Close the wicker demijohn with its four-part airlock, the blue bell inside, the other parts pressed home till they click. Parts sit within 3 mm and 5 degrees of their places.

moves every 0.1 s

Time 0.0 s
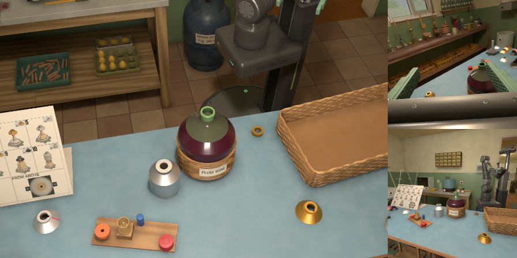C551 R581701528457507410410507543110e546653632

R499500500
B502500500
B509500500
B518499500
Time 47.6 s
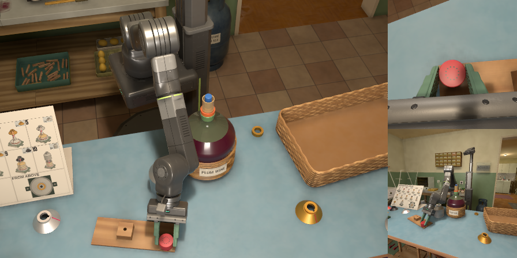C551 R484804388494582443401500510042e479697490

R499466502
R499456504
R499450508
R498448512
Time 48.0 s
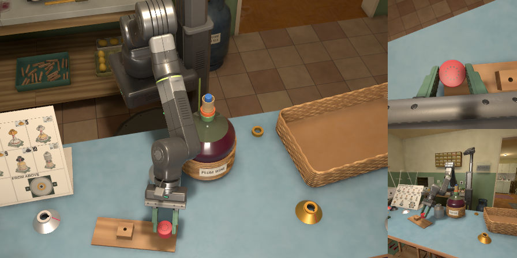C551 R483785390494582443401500510042e478687498

R497447516
R496448520
R495452526
R494455530
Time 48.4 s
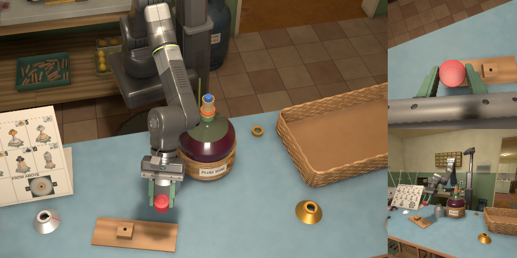C551 R482763400494582443401500510042e474673512

R493459535500501500500
R493462539
R492467543
R492471546
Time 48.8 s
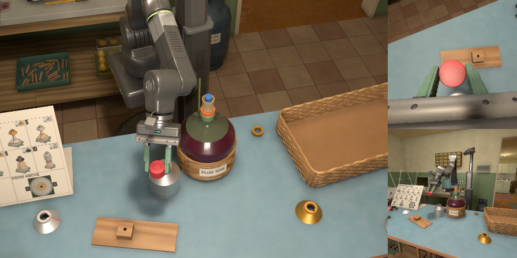C551 R479748417494582443401500511042e469661530

R492474548
R493475549
R496476549
R498477549501499500500
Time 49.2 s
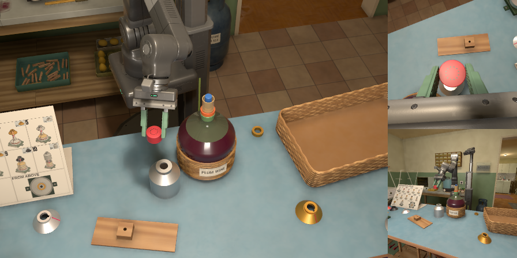C551 R477738435494582443401500511042e463653552

R502478550501497500500
R507479550500496500500
R514481549500495500500
R521483547501493500500
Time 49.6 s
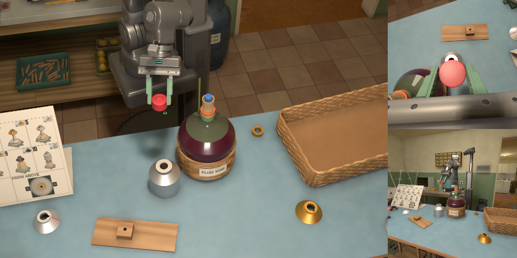C551 R481728459497582442400499504042e454650573

R528487542501490500500
R533491536501489499500
R534495527500489499500
R532498518500490500500
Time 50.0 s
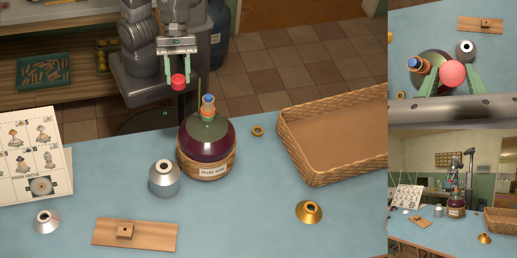C551 R495725474506582442401499489042e447651583

R525500511501493500500
R517501506501496499500
R508500503500498499500
hold
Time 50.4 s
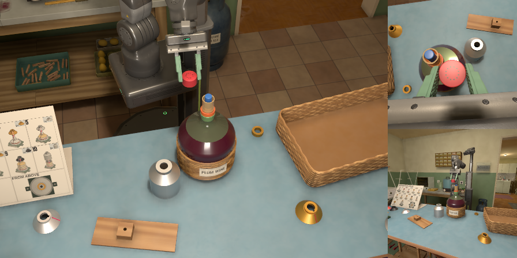C551 R501725476509582443401500484042e446651582

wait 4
R499500500
hold
hold
hold
R506500495
R515500489
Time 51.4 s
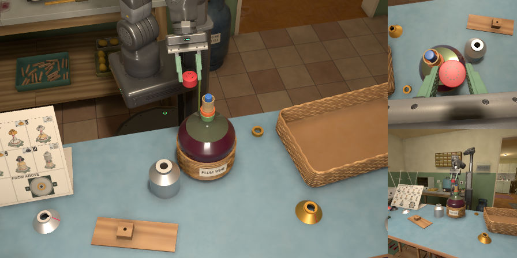C551 R502725475510582443401500483042e447651581

R524501483
R527502481
R523505485
R515507490
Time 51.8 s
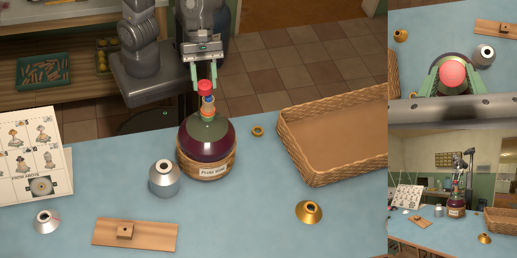C551 R513726468509582444401500484042e456650572

R506509495
R501511499
R499511501
R498510501
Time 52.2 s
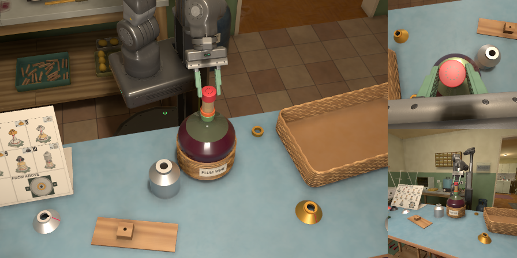C551 R515730466509582443401500483042e459651569

R498508501
R499507501
R499505501
hold
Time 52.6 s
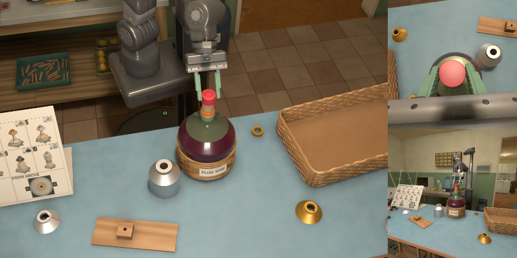C551 R515734466509582443401500483042e460651569

hold
R499505500
R499509500
R499511500
